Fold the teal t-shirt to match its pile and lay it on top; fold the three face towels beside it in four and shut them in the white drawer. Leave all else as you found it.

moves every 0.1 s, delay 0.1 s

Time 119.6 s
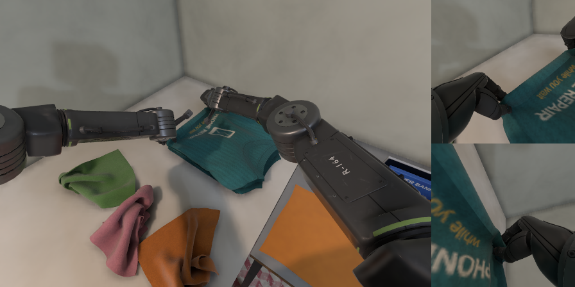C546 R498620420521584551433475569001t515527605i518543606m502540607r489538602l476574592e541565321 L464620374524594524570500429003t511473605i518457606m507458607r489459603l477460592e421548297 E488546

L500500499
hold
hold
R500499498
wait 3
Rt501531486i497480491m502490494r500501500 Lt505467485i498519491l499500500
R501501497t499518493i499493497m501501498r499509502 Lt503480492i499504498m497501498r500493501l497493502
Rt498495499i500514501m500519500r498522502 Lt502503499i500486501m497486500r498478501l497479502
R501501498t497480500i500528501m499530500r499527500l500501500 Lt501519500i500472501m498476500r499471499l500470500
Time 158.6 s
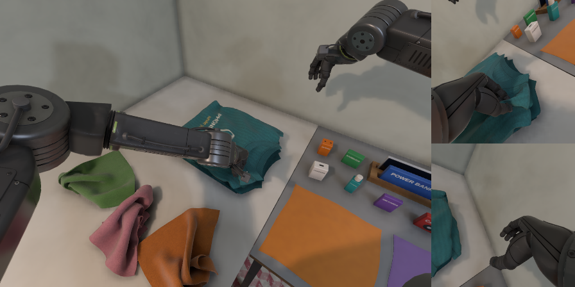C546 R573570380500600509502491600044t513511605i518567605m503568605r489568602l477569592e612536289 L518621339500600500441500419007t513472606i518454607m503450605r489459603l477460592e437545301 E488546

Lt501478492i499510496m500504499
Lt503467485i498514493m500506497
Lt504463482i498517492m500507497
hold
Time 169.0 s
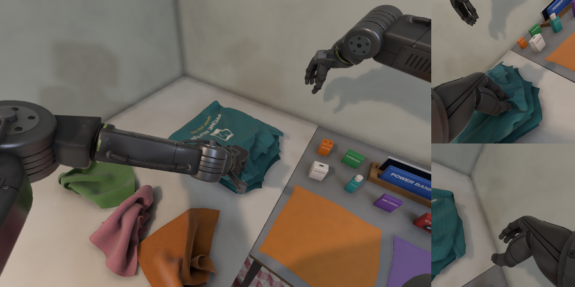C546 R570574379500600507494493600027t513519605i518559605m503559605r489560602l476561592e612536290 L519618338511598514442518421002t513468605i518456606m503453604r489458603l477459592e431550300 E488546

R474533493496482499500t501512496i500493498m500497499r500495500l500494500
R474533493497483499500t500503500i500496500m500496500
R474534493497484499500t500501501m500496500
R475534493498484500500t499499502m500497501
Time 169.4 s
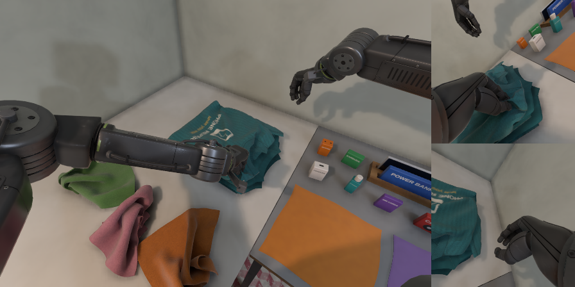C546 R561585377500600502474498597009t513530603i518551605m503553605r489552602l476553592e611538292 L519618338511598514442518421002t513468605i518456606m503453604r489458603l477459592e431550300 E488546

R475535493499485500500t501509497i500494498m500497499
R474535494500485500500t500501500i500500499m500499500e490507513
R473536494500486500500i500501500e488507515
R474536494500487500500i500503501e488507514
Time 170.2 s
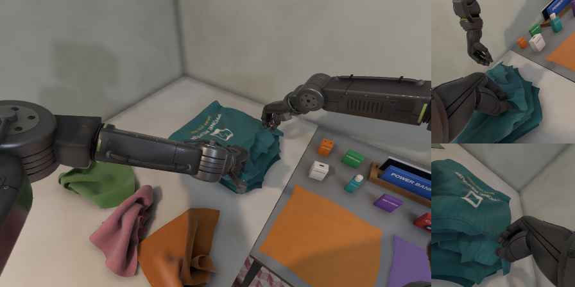C546 R545610374500600500445500584008t513529604i518550605m503550605r489551602l476552592e605544300 L519617338511598514442518421002t513468605i518456606m503453604r489458603l477459592e431550300 E488546

R498526498
R499516498
hold
hold
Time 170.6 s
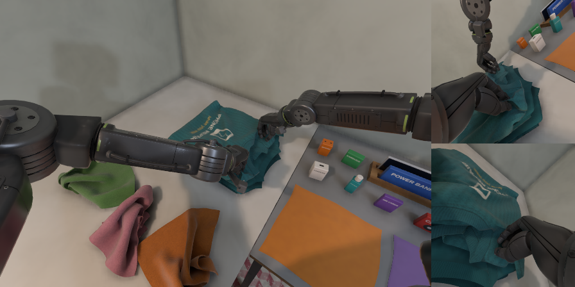C546 R544620374500600500444500583008t513529604i518550605m503550605r489551602l476552592e603548302 L519617338511598514442518421002t513468605i518456606m503453604r489458603l477459592e431550300 E488546

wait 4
R500500499
hold
R499501499
R499501499
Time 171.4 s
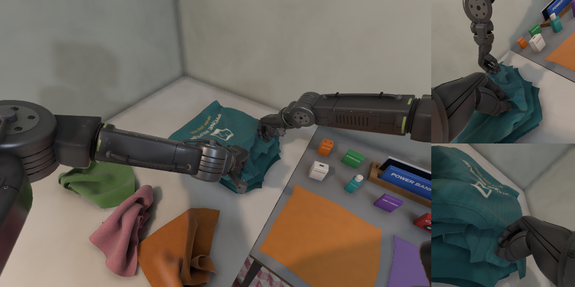C546 R544621374500600500444500583008t513529604i518550605m503550605r489551602l476552592e603548303 L519617338511598514442518421002t513468605i518456606m503453604r489458603l477459592e431550300 E488546

hold
hold
hold
R500500499
R503500501
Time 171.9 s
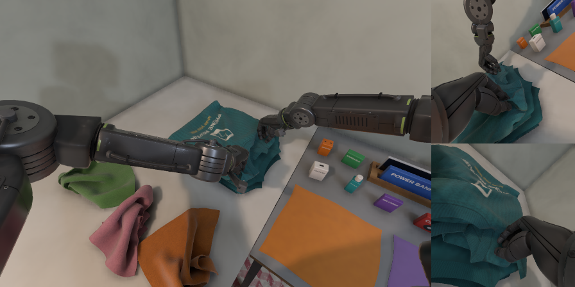C546 R544621374500600500444500583008t513529604i518550605m503550605r489551602l476552592e603548303 L519617338511598514442518421002t513468605i518456606m503453604r489458603l477459592e431550300 E488546

R508500503
R511500504
R512500505
R513500506
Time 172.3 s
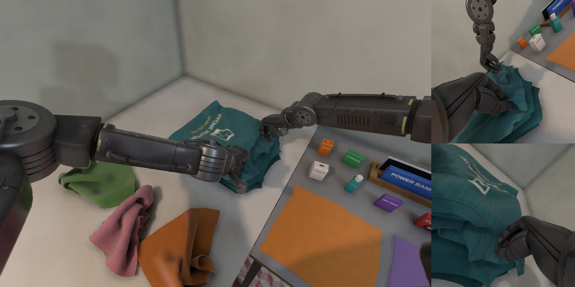C546 R547622375500600500444500583008t513529604i518550605m503550605r489551602l476552592e603549302 L519617338511598514442518421002t513468605i518456606m503453604r489458603l477459592e431550300 E488546

R513500506
R513500506501500499500
R513500505
R513500506
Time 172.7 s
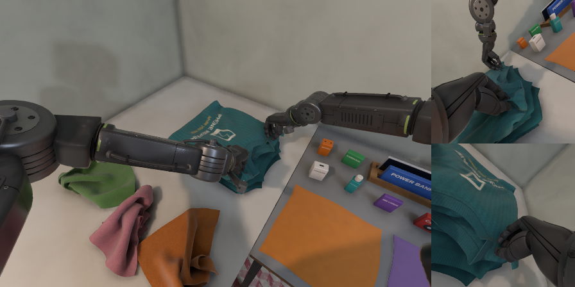C546 R551622378500600500444500583008t513529604i518550605m503550605r489551602l476552592e604550302 L519617338511598514442518421002t513468605i518456606m503453604r489458603l477459592e431550300 E488546

R512500505
R508500504
R504500501500500500500
hold
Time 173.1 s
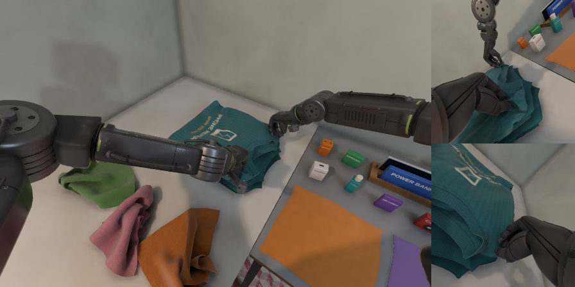C546 R555622380500600501444500583008t513529604i518550605m503550605r489551602l476552592e605551301 L519617338511598514442518421002t513468605i518456606m503453604r489458603l477459592e431550300 E488546

Rm501500500
Ri500501501
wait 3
Ri499501500m499500501
hold
hold
Ri500501500
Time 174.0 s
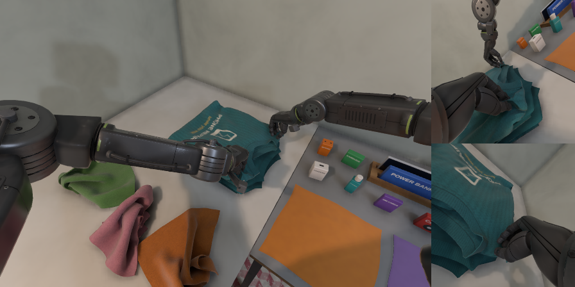C546 R555622380500600500444500583008t513529604i517550605m503550606r489551602l476552592e605551301 L519617338511598514442518421002t513468605i518456606m503453604r489458603l477459592e431550300 E488546

hold
hold
Rm500501500
hold
Rm500501499
Ri501501500
hold
hold
Ri500501500
R499499499m500500501
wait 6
Ri499501501
hold
hold
hold
hold
hold
Ri501501500
hold
hold
L500500498
L502500496
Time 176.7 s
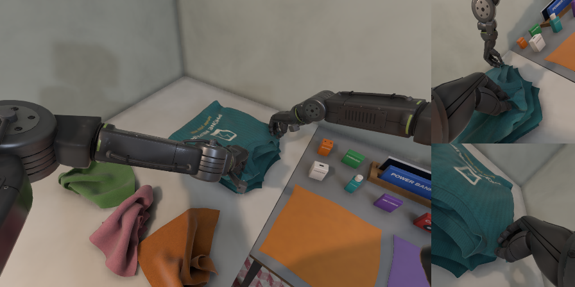C546 R555622380500600500444500583008t513529604i518550605m503550605r489551602l476552592e605551301 L519617338511598514442518421002t513468605i518456606m503453604r489458603l477459592e431550300 E488546

L503501495
L504501494
L504501494
L504500493
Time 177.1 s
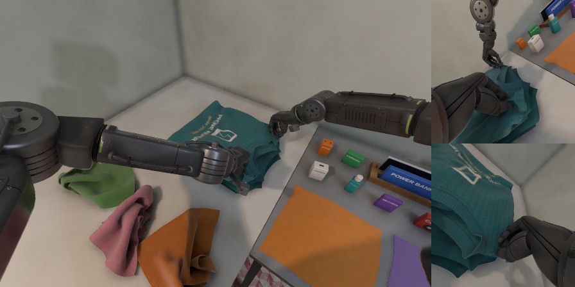C546 R555622380500600500444500583008t513529604i518550605m503550605r489551602l476552592e605551301 L520618337511598514442518421002t513468605i518456606m503453604r489458603l477459592e432551300 E488546

L503500494500499501500
hold
hold
Ri499501500 L500499499500500500500
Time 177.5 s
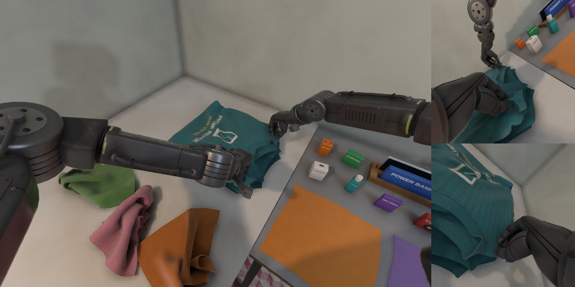C546 R555622380500600500444500583008t513529604i518550605m503550605r489551602l476552592e605551301 L521618335510599514442517420002t513468605i518456606m503453604r489458603l477459592e433551300 E488546

hold
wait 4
Ri501501501m500501500 Lt503471486i498515493m501503498r500499500l499497501
Lt501492496i499499499m500492501r500490501l497487502
Lt500516500i499480500m500483501r500475501l499476501
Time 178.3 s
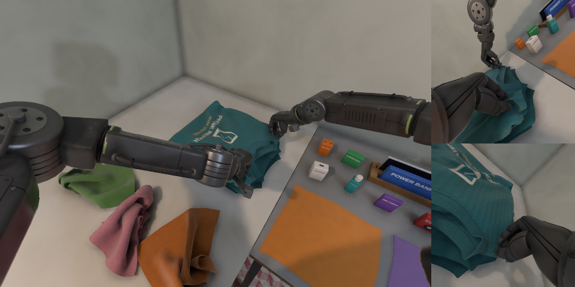C546 R555622380500600500444500583008t513529604i517550605m503550605r489551602l476552592e605551301 L521618336510599514442517420002t513468605i520455606m504452605r489456603l476457592e433551300 E488546

Lt499525500i499477499m500481500r500478499l501476499
Lt500526500i499482499m500485500r501485498
Ri500501500 Lt500513499i499490499r501493498l501491498
Lt500504499r501496499l501495499
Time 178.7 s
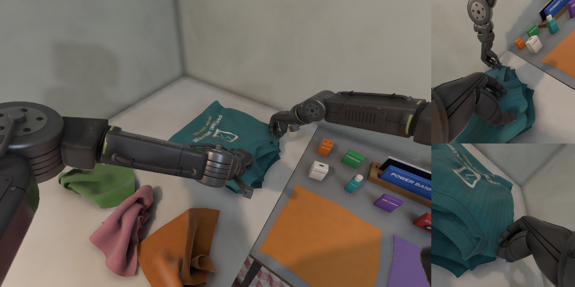C546 R555622380500600500444500583008t513529604i518550606m503550605r489551602l476552592e605551301 L521618335510599514442517420046t513490605i518433606m503431605r489433603l476432592e433551300 E488546

Li500498500
Ll501499500
hold
hold
Lt500499500
Ri500501500 L499499499
Rm500500501
L499498499
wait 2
